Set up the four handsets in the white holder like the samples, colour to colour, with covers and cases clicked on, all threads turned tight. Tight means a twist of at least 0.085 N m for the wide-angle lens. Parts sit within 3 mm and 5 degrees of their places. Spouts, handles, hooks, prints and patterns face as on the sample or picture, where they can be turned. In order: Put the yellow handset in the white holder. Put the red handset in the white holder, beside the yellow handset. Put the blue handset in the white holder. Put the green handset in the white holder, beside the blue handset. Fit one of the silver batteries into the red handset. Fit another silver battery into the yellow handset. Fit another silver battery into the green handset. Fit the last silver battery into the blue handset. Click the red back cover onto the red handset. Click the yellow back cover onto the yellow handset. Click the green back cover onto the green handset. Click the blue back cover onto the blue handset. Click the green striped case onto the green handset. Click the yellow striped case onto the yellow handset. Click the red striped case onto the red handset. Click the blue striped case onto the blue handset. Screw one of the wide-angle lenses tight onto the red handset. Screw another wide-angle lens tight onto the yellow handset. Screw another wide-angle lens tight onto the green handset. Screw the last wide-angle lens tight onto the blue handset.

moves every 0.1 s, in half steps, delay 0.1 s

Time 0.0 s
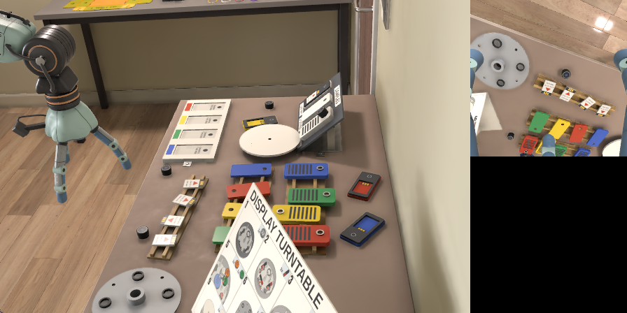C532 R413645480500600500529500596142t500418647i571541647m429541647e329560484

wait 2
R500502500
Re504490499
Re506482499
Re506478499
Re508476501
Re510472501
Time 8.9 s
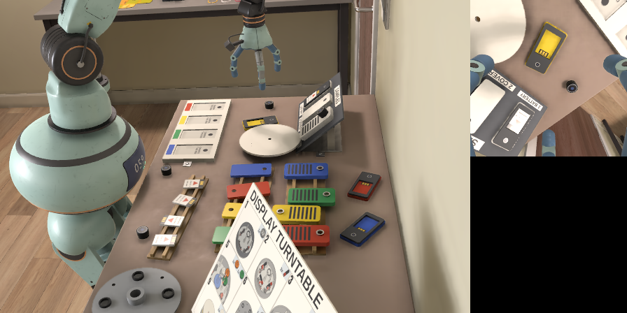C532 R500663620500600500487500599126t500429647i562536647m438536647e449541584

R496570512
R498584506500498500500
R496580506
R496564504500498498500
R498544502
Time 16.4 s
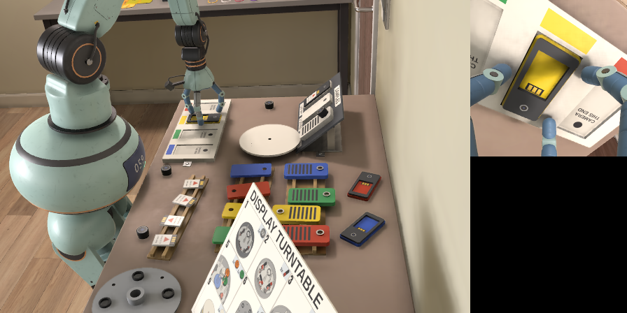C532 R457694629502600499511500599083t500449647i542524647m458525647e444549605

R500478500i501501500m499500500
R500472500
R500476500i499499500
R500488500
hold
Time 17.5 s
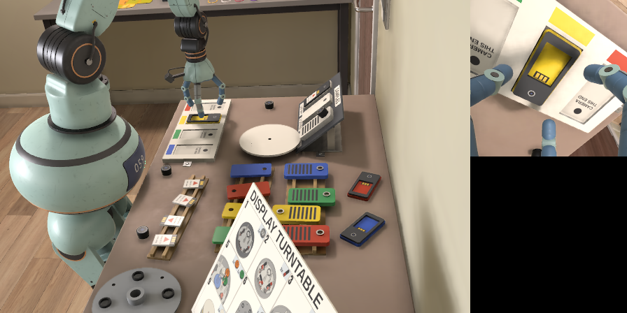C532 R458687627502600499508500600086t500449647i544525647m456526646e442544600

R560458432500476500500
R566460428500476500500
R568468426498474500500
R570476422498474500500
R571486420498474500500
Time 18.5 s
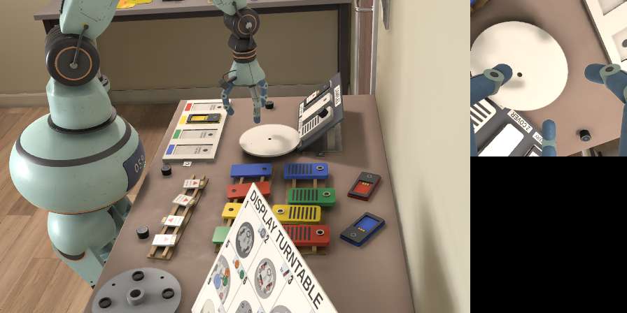C532 R495675587500600500463500593087t500448647i545526647m456526646e451539570

R573500420498474500500
R573502420498474498500
R573500420498476498500
R571500420500476500500
R571500420500474500500
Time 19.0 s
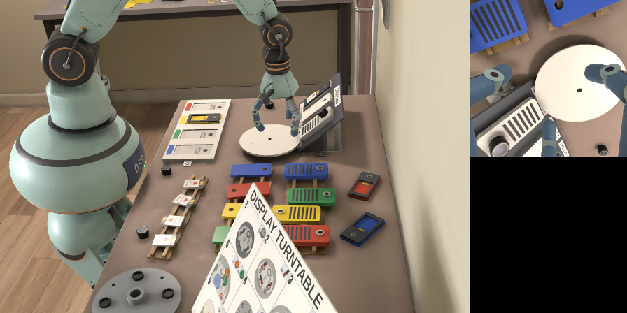C532 R515675565500600500442500581087t500448647i545526647m456526646e460546559

R573500420498474498500
R573500420498474498500
R573500420500474500500
R573500420500476500500
R570502422500476498500
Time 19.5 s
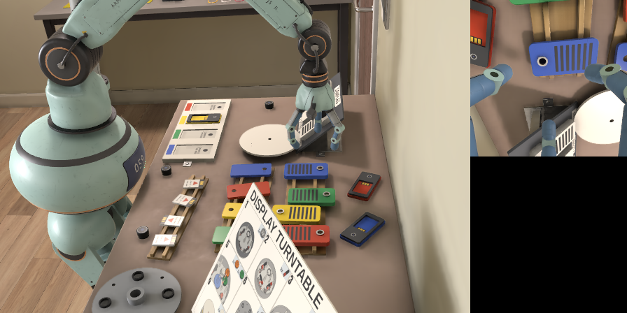C532 R535675543499600500424499565087t500448647i545526647m456526646e470557548

R560502436498480498500
R544500451498484498500
R527500469500490498500
hold
R502500498
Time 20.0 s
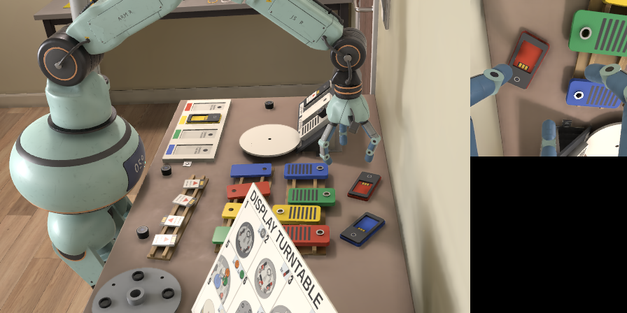C532 R550675528500600500414500551087t500448647i545526647m456526646e476569541

hold
hold
R500478502
R500462504
R506476508498498500500
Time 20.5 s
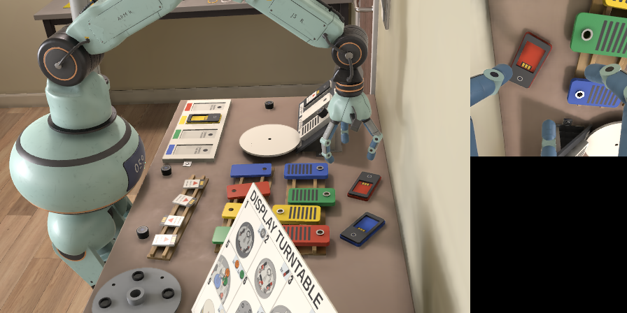C532 R550674527500600500414500551087t500448647i545526647m456526646e476568541

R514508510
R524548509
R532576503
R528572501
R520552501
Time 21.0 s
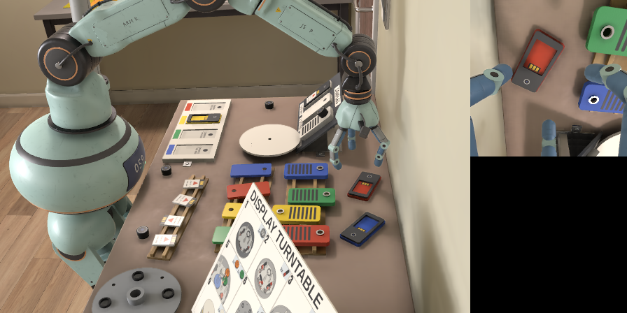C532 R555682529500600499413500550087t500448647i545526647m456526646e480575541

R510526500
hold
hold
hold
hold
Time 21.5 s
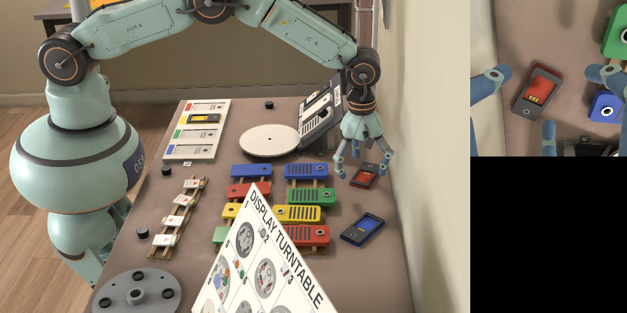C532 R557687529500600499413500550087t500448647i545526647m456526646e482582541

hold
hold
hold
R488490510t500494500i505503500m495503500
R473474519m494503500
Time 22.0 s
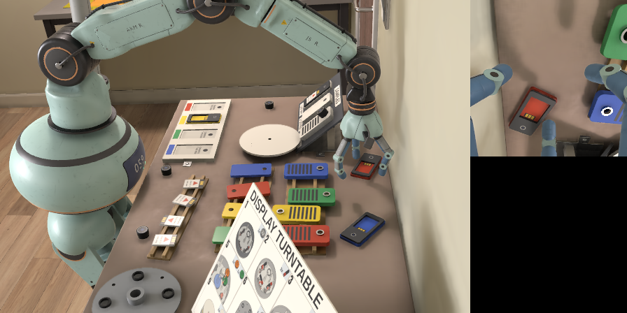C532 R557686530500600499413500550087t500448647i545526647m456526646e482582541

R463452525
R463436525
R480440505i501501500
R502462490502498502500
R523504517
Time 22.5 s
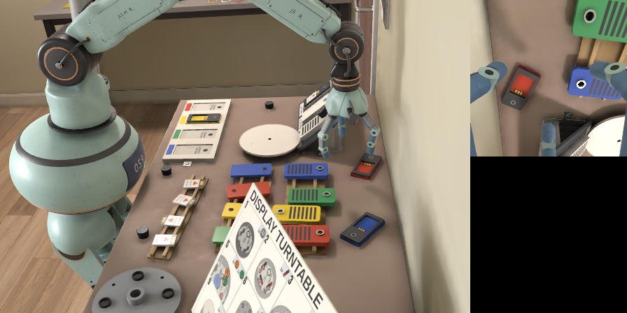C532 R550673533501600499413501550099t500443647i549529647m450529646e476567544

R536542555
R540558573
R536554569
R528542555
R521530539
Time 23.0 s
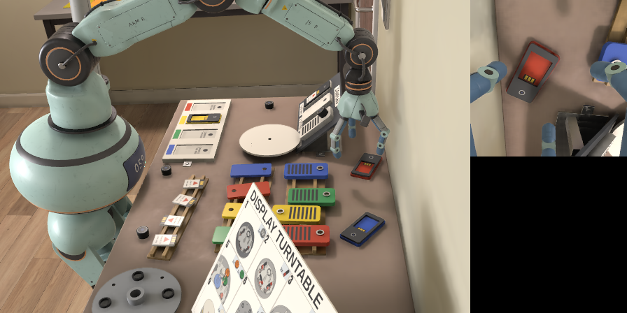C532 R558683547499600500413500549099t500443647i550529647m450529646e482579550

R509516520
R502504506
hold
R500500500
R500504500
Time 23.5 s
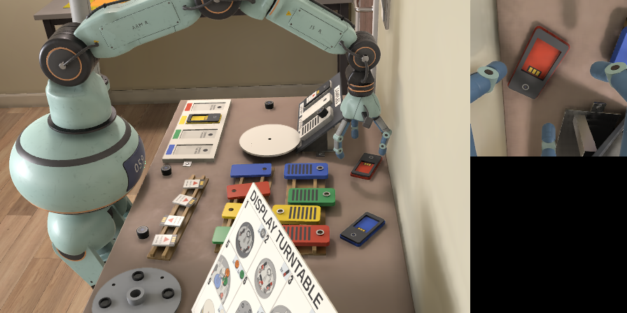C532 R561686552500600500413500549099t500443647i550529647m450529646e484583553

R498514498
R496528494
R496536494
R498538496
R500536498
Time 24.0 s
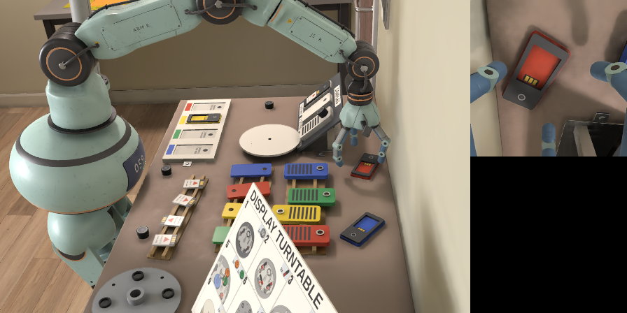C532 R560693551500600500413500549099t500443647i550529647m450529646e485586552

R500528498
hold
R500504500
R500500500t500506500i495497500m505497500
Rt500512500i490494500m511494500
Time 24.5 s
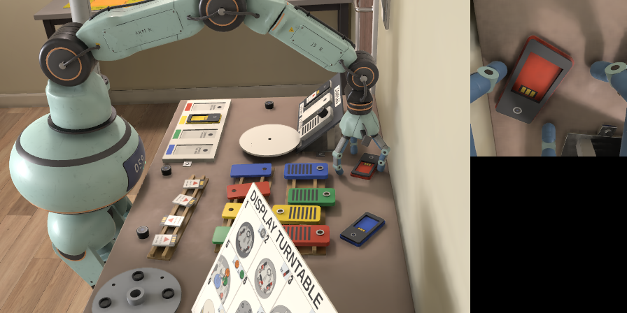C532 R560698551500600500413500549099t500443647i550529647m450529646e486590552

Rt500511500i490494500m511494500
Rt500507500i490494500m510494500
Rt500511500i490494500m510494500
Rt500511500i490494500m510494500
Rt500504500i489494500m510494500
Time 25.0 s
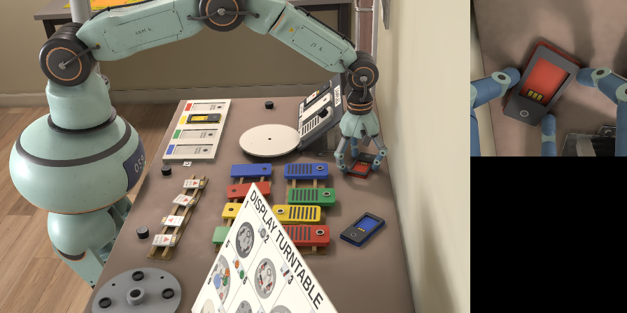C532 R560698551500600500413500549066t500458647i535521647m465520647e486590552

Ri499498499m501499499
Rt500505498i496497498m504497498
Rt500508498i496496498m504496498
Rt500508499i495495499m505496499
Rt500508499
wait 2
R500482500
